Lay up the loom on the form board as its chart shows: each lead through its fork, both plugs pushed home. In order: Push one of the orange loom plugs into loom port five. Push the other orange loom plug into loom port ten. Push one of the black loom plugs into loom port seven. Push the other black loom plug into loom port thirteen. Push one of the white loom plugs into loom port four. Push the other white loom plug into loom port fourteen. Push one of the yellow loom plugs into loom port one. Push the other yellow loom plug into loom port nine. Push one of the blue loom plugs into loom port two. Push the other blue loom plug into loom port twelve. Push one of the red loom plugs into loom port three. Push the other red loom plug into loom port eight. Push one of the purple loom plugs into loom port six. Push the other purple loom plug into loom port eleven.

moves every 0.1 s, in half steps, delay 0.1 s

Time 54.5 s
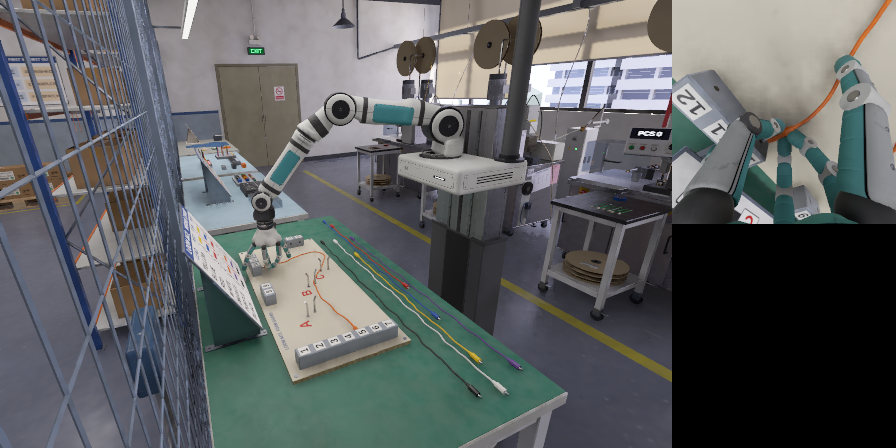C521 R427651546500600500551500414008t500488645i589471645m507510645r493510645l411471645e498514552

R474496490
R465494485t500520487m490486489r510485489
Rt500522484m487484487r510483487
R486494491t500524482m485482485r511481485
R497494497m484482484
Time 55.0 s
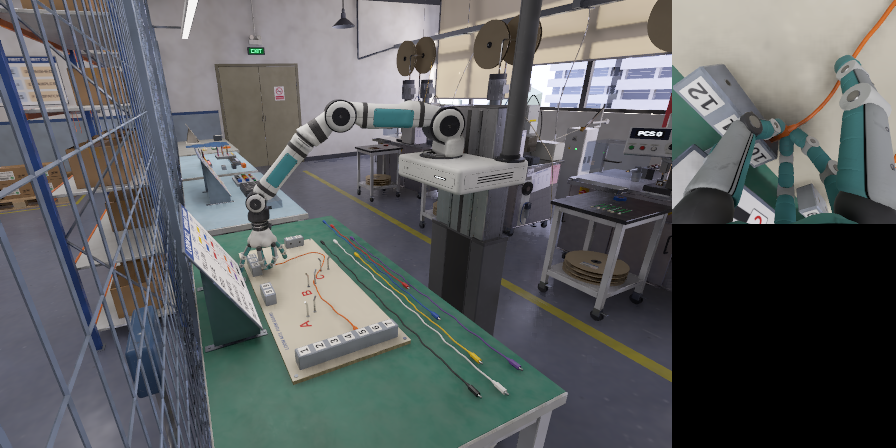C521 R424651544502600500551500414008t500488645i589471645m510510645r497510644l414472647e497520551

R506494500499500504500
R506494500
R504496499
hold
hold
Rt500494498m504506500r496506500l501500500
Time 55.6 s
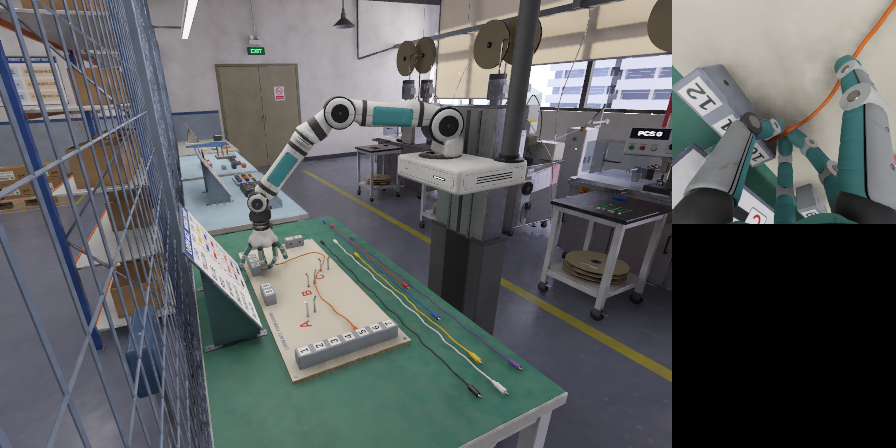C521 R424651544500600500551500414007t500488645i589471645m508509645r495510645l413471646e497517551

Rt500490498l501500500
Rt500490498r496506500l500500501
Rt500488500m504506500r496506500l499500500
Rt500496503m504506501r497503501
Rt500501503m503504501r499501501
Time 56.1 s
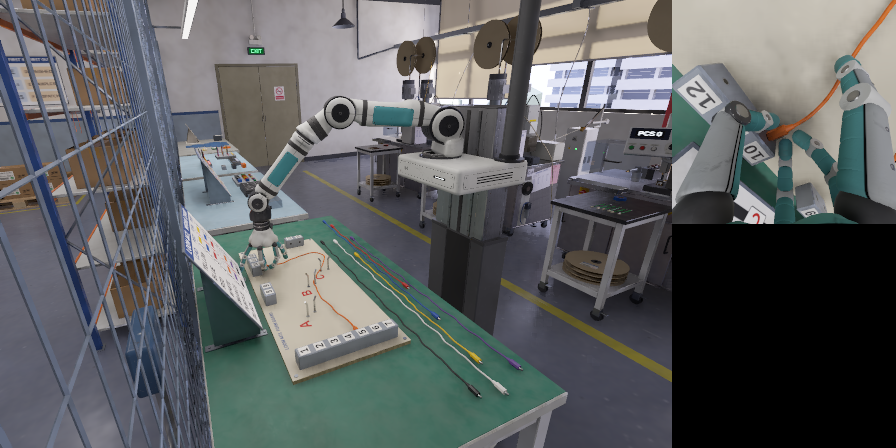C521 R424651544500600500551500414026t500476643i589471645m512516644r491516644l413471647e498517551

Rt500503503r499499502
Rm500500501r500498501
hold
hold
hold
R506470502t500501501i524492484r500499501l475492483
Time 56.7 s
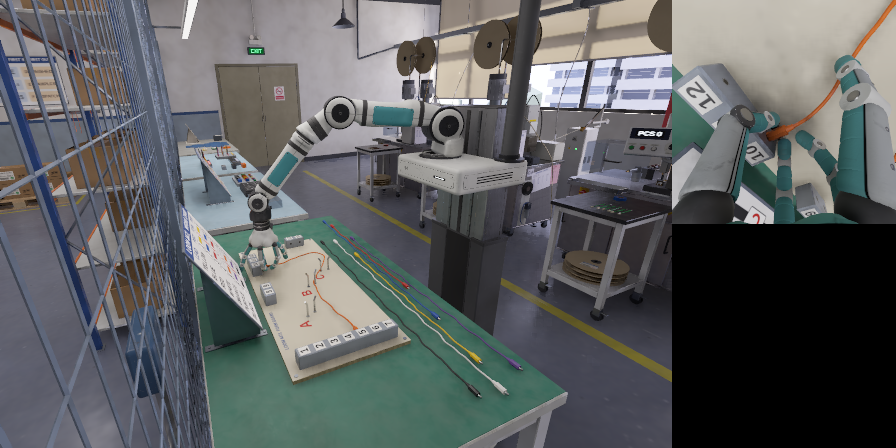C521 R424651544500600500551500414026t500478646i589471645m514518646r490515646l413471646e498517551

R513442500t500504501m497497501
R526430485499508502500t500504500
R544436466500514500500
R563462446500520500500
R571486432500526500500
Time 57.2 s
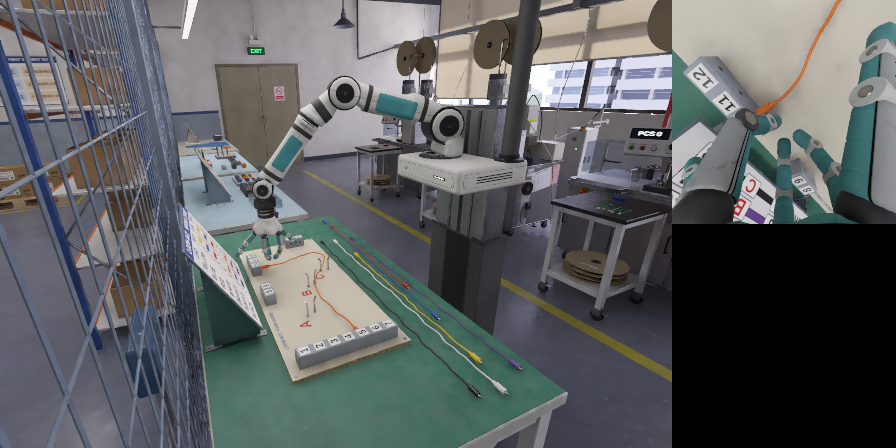C521 R430638541500600500546500411021t500481647i612464630m511516647r489515647l389464631e501502549

R576500425501528498500
R576500425501528498500
R575500427500530500500
R575498427498530499500
R575500427498528499500
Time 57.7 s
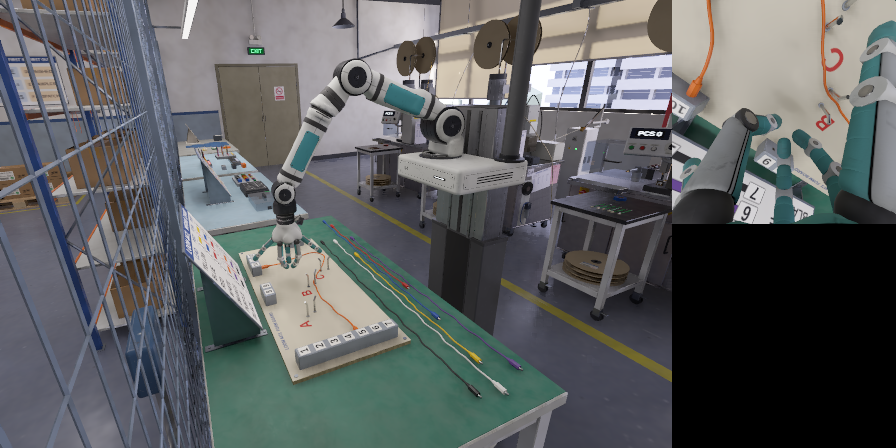C521 R452637519499600501518501402021t500482647i613463629m511515647r489515647l388463630e508491537

R575500427500528500500
R575500427500528500500
R575500427498528499500
R575500427499528497500
R575498429499528497500
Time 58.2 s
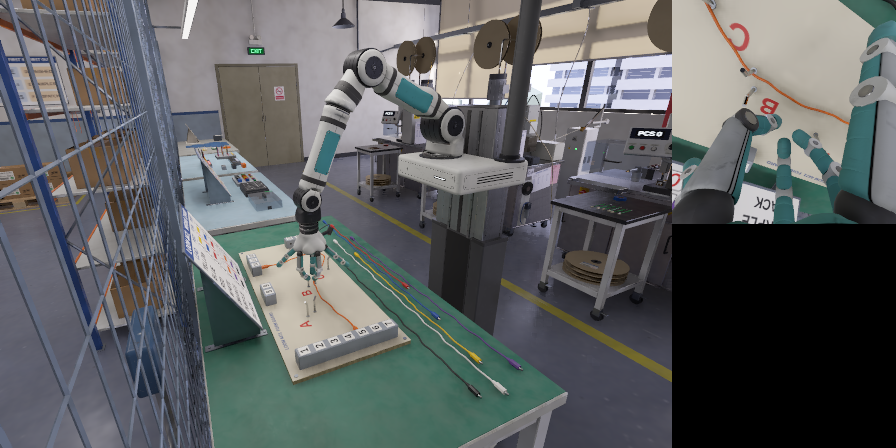C521 R473637498499600501491500400021t500482647i613463629m511515647r489515647l388463630e516486524

R573498428498528499500
R575500429498528499500
R575500427500528500500
R575500427500528500500
R573500426498528499500
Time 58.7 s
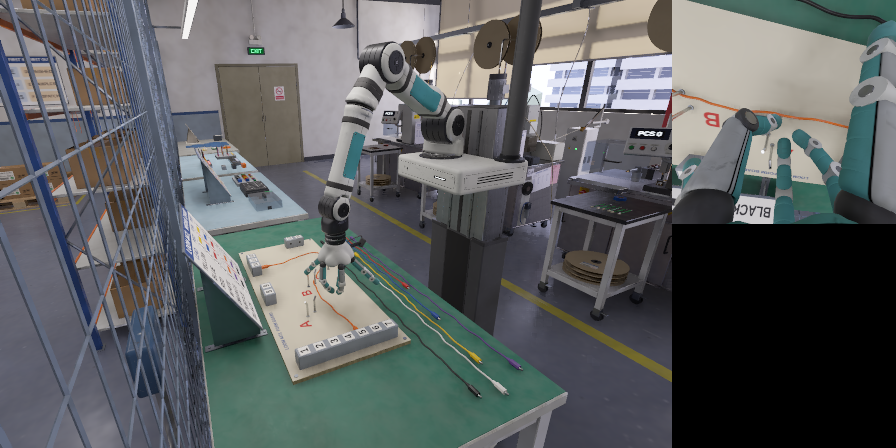C521 R493638478499600501465501406021t500482647i613463629m511515647r489515647l388463630e527484510

R573500428498530499500
R575500429498530499500
R575500429498528499500
R575500427498528499500
R575500427499528497500
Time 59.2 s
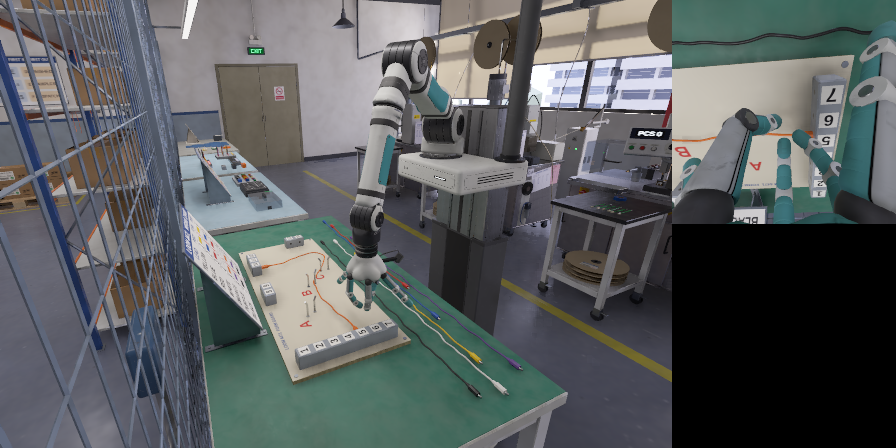C521 R513638457499600500441500419021t500482647i613463629m511515647r489515647l388463630e539485497

R575498429499528497500
R573498428500528500500
R573498426500528500500
R575500429498528499500
R575500429498528499500
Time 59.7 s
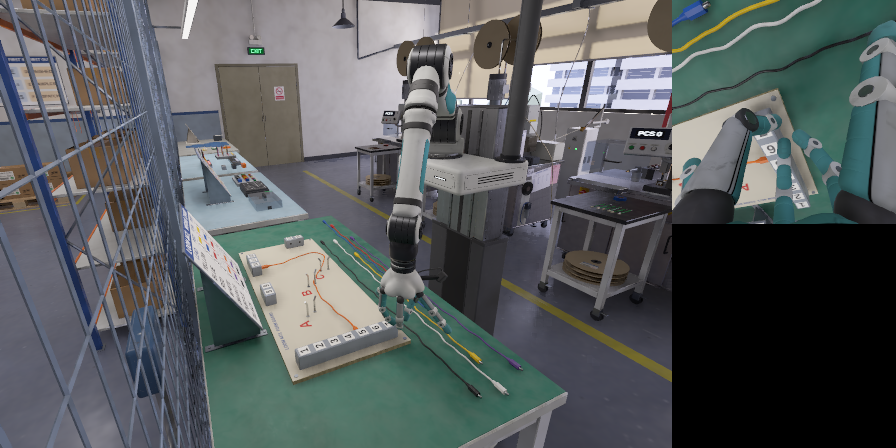C521 R533639436500600501421500438021t500482647i613463629m511515647r489515647l388463630e553489487

R575500429498528499500
R573498426498528499500
R573500428498528499500
R571506432498528499500
R566514437500528500500
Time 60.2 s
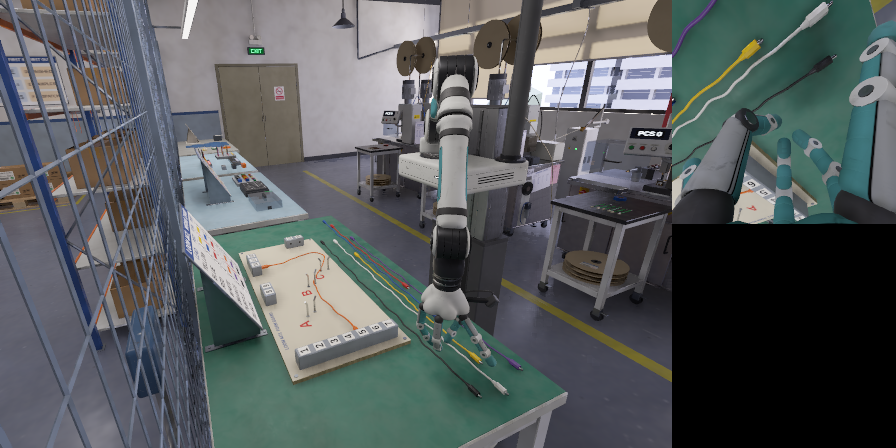C521 R553639416500600500408500462021t500482647i613463629m511515647r489515647l388463630e566496479

R552522449500522500500
R535526467498516499500
R519516487
R507504498498504499500
hold
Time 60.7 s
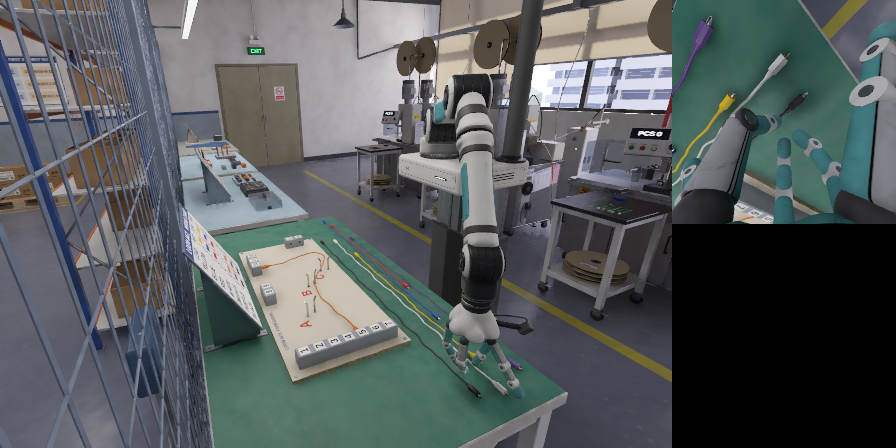C521 R563645406500600501403500477021t500482647i613463629m511515647r490515647l388463630e573506474

hold
hold
hold
R499496504
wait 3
R504516493
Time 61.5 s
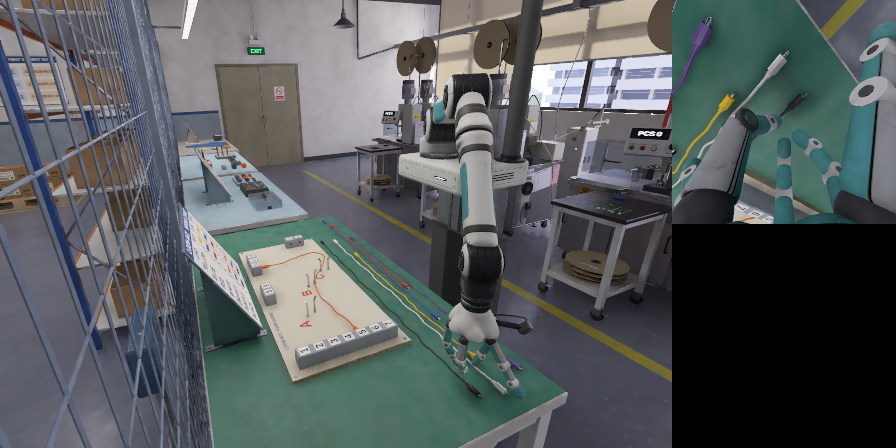C521 R563645406500600500403500477021t500482647i613463629m511515647r490515647l388463630e573506474

R507536483500498500500
R509546484
R507544490
R504538495
R503528499
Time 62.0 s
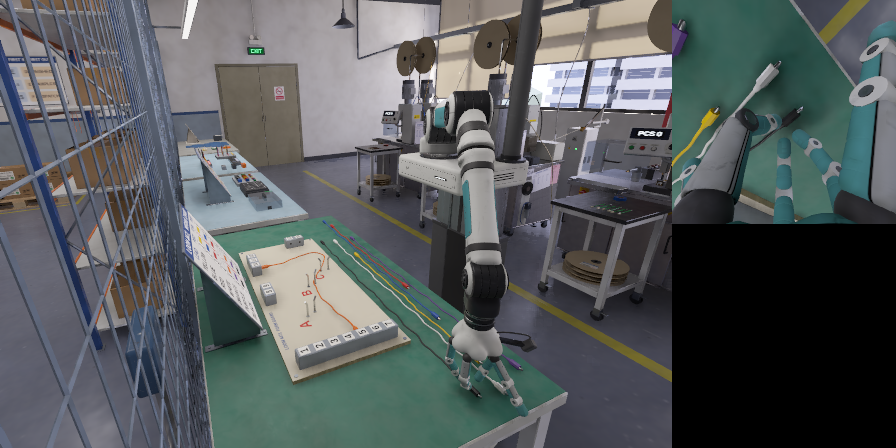C521 R565654402500600501403500476021t500482647i613463629m511515647r490515647l388463630e574517472

R501514503
hold
Rt500499500m501500500
R501504504r499501500
Rt500501500m500499500r501499500
Rt500504500m498496500r503497500
hold
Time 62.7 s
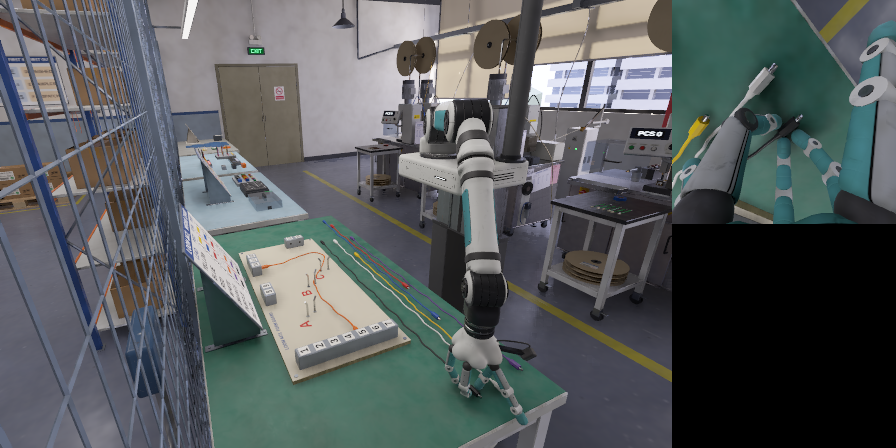C521 R565657402500600500403500476020t500482646i613463629m510515646r489514646l388463630e574520471

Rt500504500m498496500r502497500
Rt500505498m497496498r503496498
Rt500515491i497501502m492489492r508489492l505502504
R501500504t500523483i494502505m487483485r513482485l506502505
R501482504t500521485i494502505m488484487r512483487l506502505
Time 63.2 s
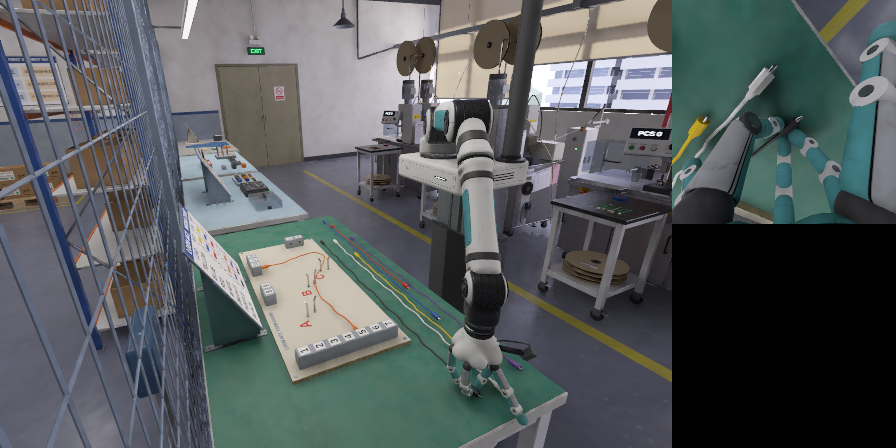C521 R565658402500600500403500476009t500487646i612464630m508510646r493510646l388464630e574520471

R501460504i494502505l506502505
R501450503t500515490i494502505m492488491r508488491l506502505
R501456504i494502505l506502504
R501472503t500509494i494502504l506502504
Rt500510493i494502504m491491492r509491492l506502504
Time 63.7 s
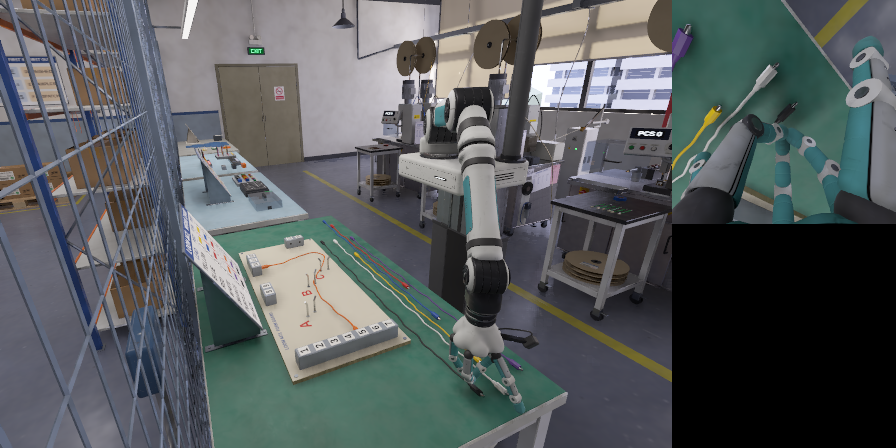C521 R565649402500600500403500476000t500495641i603466637m506505642r494505643l398467638e574513473

Rt500490506i511496490m502506504r498506504l487496490
Rt500492505m501505503r499505503l486495489
R501496504t500497502i511497491m499501500r502501500l489496491
R496490511t500500499i505499496m499501499r501500499
R492482518t500497500m502503500r498503500l499500499
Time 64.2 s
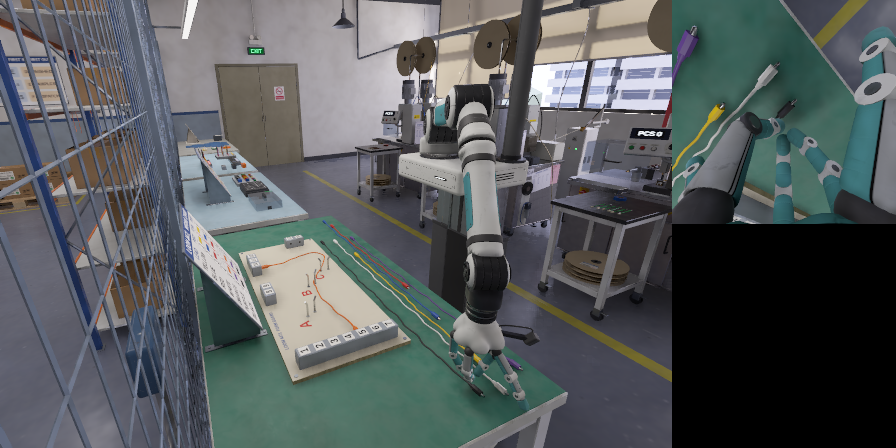C521 R565648402500600500403500476007t500488645i610464631m507509645r493509645l389464631e574512473

R493480523t500492503i502499499m503507502r496507502l498500499
R493482521m503506502
R496490513
hold
Rt500499500
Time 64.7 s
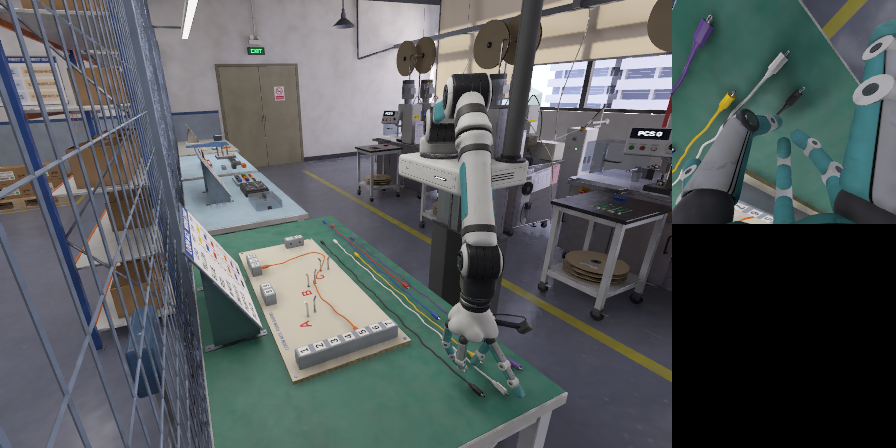C521 R563644406500600500403500476019t500482647i613463629m510514646r490514646l387464629e573506474

hold
R503500503
R510516495498496499500
R517534486498494499500
R517544484500494500500
R514544488
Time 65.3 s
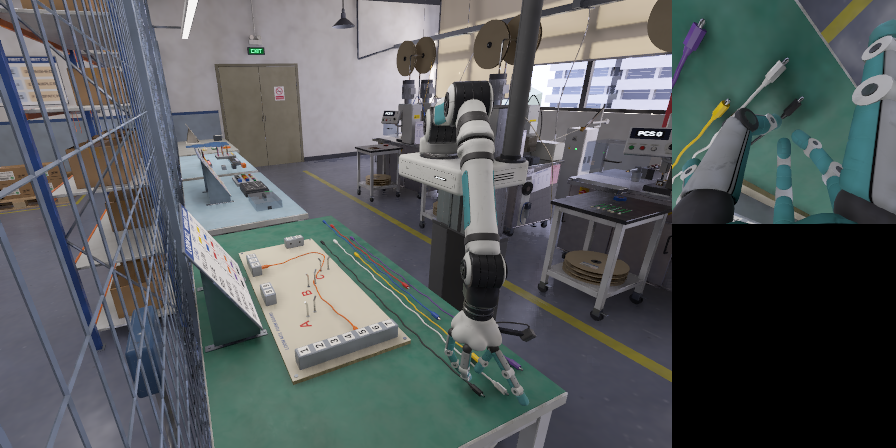C521 R565650404500600500404500474020t500481647i613463629m510515646r489514647l387464629e573510473

R508538494498498499500
R503528499498498499500
R499514502
R501504503
hold
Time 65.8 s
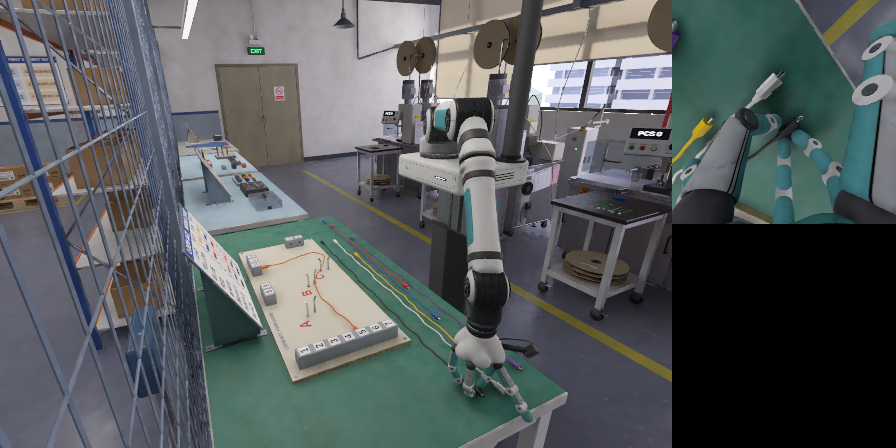C521 R566657402501600500404500472020t500482646i613463629m510515646r490514646l387464629e574519471

hold
Rt500503500m499498500r502498500
Rt500504500m498497500r502497500
Rt500504500
Rt500503500m498497500r502497500
Rt500509495i498501502m495493496r505493496l502500502
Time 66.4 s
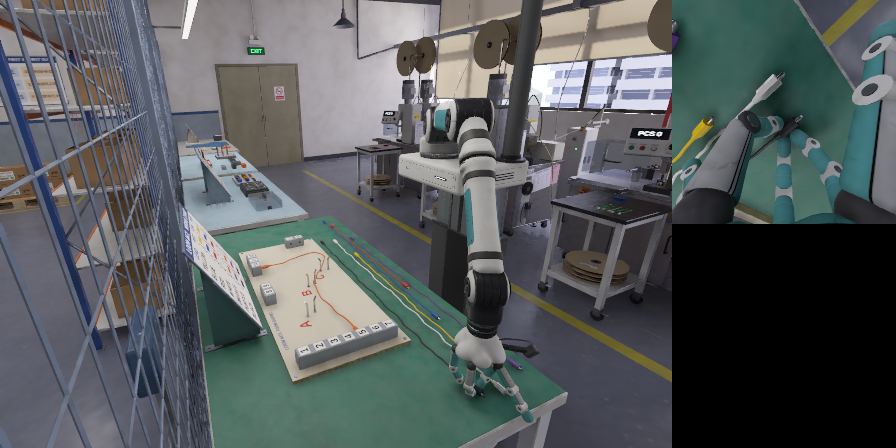C521 R567657402500600500404500472014t500486646i613463629m509512646r491512646l387464629e574520471

Rt500519487i495502504m490486489r510486489l505501504
Rt500524482i494502505m487482485r513482485l506502505
Rt500521485i494502505m489484487r512484487l506502505
R501488504t500522484i494502505m488483487r512483486l506502505
R501468504t500523483i494502505m488482485r513482485l506502505
